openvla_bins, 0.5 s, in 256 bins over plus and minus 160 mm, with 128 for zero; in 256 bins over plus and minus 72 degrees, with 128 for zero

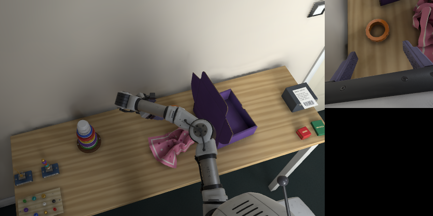R -24 6 1508, 61 17 77, 39 78 -48, 93. Base. Camera 1359, 2 -55 -84

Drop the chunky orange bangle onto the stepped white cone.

178 123 168 127 137 142 215 128 128 128
